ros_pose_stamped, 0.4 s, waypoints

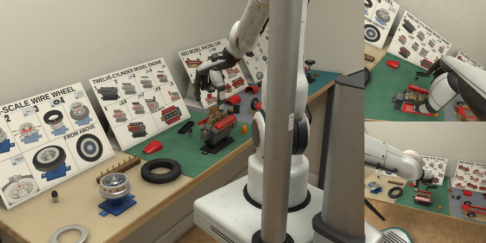R 516 -165 183, 6 2 -100, 100 0 6, 67, tips 21 7 177, 21 127 179, 9 62 105, -14 58 92, -31 56 83. Base. Camera -468 675 641, 75 -54 -38, -60 -80 -5
pose: {position: {x: 0.5163, y: -0.1654, z: 0.1832}, orientation: {x: 0.705, y: 0.709, z: 0.029, w: 0.013}}
gripper: {position: 0.0668}
thumb: {thumb_x: 0.0213, thumb_y: 0.0066, thumb_z: 0.1768}
index: {index_x: 0.0213, index_y: 0.1271, index_z: 0.1786}
middle: {middle_x: 0.0091, middle_y: 0.0622, middle_z: 0.1054}
ring: {ring_x: -0.0141, ring_y: 0.0583, ring_z: 0.0919}
little: {little_x: -0.0307, little_y: 0.0565, little_z: 0.0831}
base: {forward: 0.0000, left: 0.0000, turn_left: 0.000}

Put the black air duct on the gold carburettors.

pose: {position: {x: 0.6074, y: -0.1839, z: 0.1811}, orientation: {x: 0.831, y: 0.556, z: 0.019, w: 0.007}}
gripper: {position: 0.0935}
thumb: {thumb_x: 0.0213, thumb_y: -0.0116, thumb_z: 0.1758}
index: {index_x: 0.0213, index_y: 0.1446, index_z: 0.1775}
middle: {middle_x: 0.0091, middle_y: 0.0623, middle_z: 0.1057}
ring: {ring_x: -0.0141, ring_y: 0.0573, ring_z: 0.0939}
little: {little_x: -0.0297, little_y: 0.0555, little_z: 0.0841}
base: {forward: 0.0000, left: 0.0001, turn_left: 0.000}
